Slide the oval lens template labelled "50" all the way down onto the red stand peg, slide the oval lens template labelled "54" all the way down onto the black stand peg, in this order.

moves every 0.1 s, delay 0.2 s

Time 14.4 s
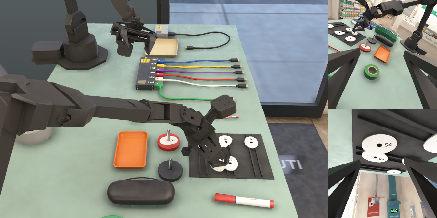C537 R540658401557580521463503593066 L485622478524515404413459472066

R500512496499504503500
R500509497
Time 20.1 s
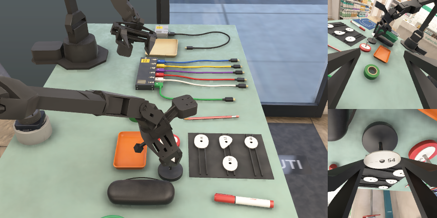C537 R508653395536590523457495590054 L485622478524515404413459472066

hold
R502496502
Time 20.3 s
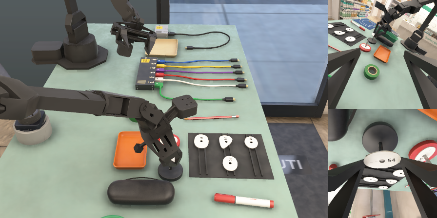C537 R508654395536591522457495590054 L485622478524515404413459472066

R502497502501500499500
R502498502
R502498502501500500500
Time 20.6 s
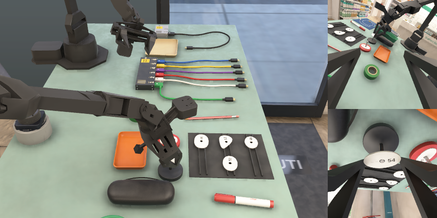C537 R508654395536591522457495590054 L485622478524515404413459472066

hold
hold
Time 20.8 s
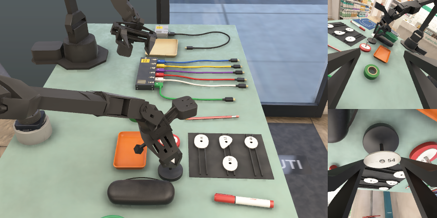C537 R508654395536591522457495590054 L485622478524515404413459472066

hold
R503498502500500499500
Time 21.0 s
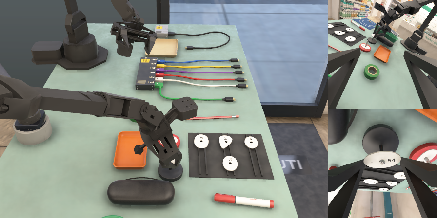C537 R508655395535591522457495590054 L485622478524515404413459472066

R502501502500500500500
R502506502499500500500
R502508502499500500500
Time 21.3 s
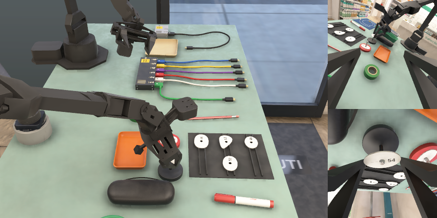C537 R508655395535591522457495590054 L485622478524515404413459472066

R502510503499499500500
R502510504
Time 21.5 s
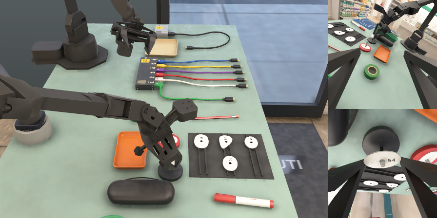C537 R508657395535591521457496590054 L485622478524515404413459472066

R503508504500499500500
R503505504
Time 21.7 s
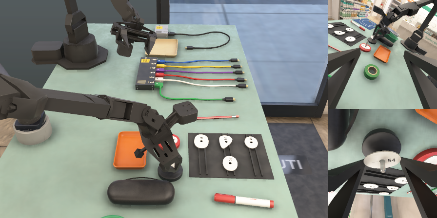C537 R508659395534592520457497590054 L485622478524515404413459472066

hold
hold
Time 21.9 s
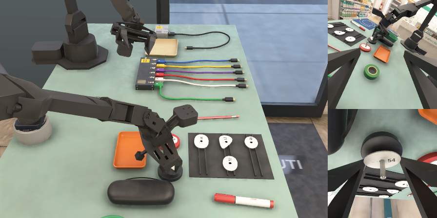C537 R508661395534592519457497590054 L485622478524515404413459472066

hold
R503491503502500498500
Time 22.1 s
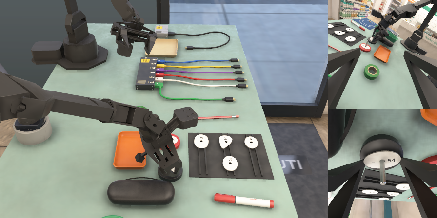C537 R508663395533593519457497590054 L485622478524515404413459472066

hold
hold
hold
R503491503
hold
hold
hold
R503491503502500498513
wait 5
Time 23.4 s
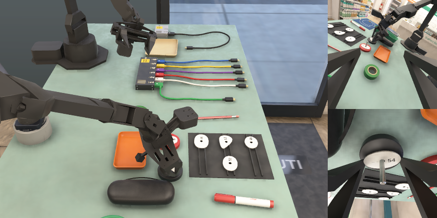C537 R508663395533592519457497590054 L485622478524515404413459472066

R503491503
R503479504
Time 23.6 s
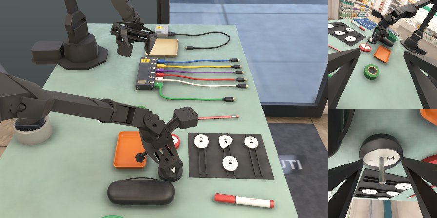C537 R508663395533592519456497590063 L485622478524515404413459472066

R501461505503500497500
R495445501504500496500
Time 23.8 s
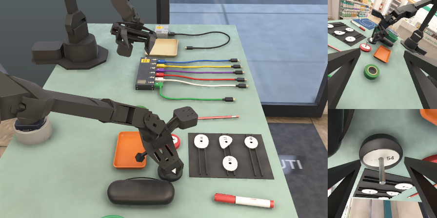C537 R508663395533592519456497590066 L485622478524515404413459472066

R487434495505499494500
R475438486505498493500
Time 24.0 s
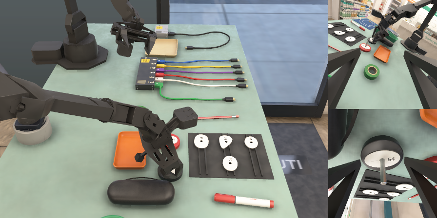C537 R507662394532593518457498590066 L485622478524515404413459472066

R462448478503497493500
R456457473503497492500
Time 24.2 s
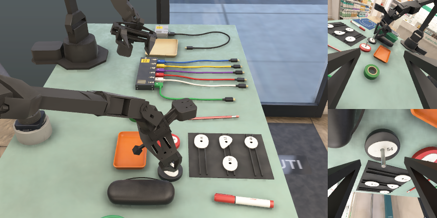C537 R506653394534592519457497590066 L485622478524515404413459472066

R455461472503497492500
R460465474503497492500
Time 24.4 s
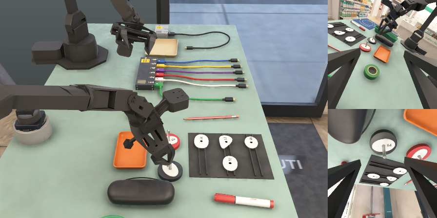C537 R501645390537591521456497590066 L485622478524515404413459472066

R468470477503497493500
R478477484
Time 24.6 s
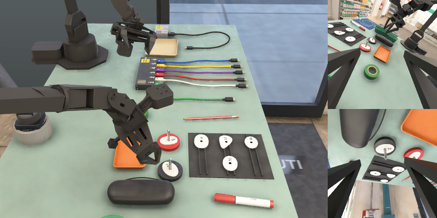C537 R494640386540589522455498589066 L485622478524515404413459472066

R487485491
hold
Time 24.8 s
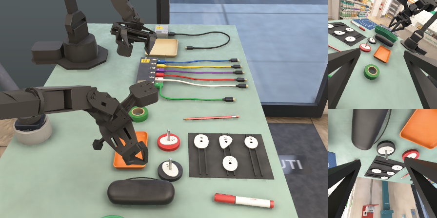C537 R489636381542588523454499589066 L485622478524515404413459472066

hold
hold
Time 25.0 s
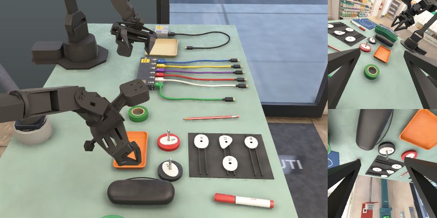C537 R486633379543587524453499588066 L485622478524515404413459472066

hold
hold
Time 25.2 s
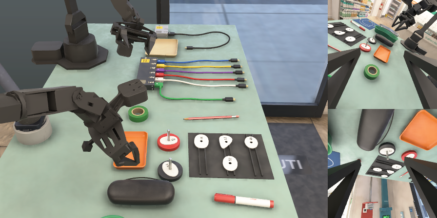C537 R486633379543587524453499588066 L485622478524515404413459472066

hold
R499493502
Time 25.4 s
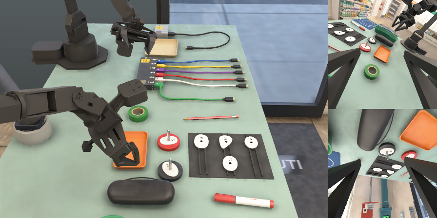C537 R486633379543587524453499588066 L485622478524515404413459472066

hold
hold
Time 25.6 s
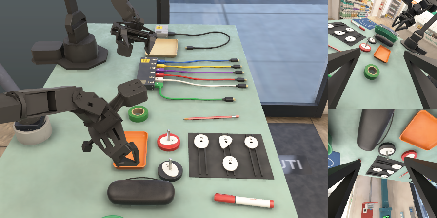C537 R486633379543587524453499588066 L485622478524515404413459472066

hold
hold
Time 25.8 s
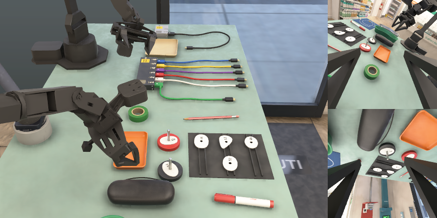C537 R485633379543587524453499588066 L485622478524515404413459472066

done
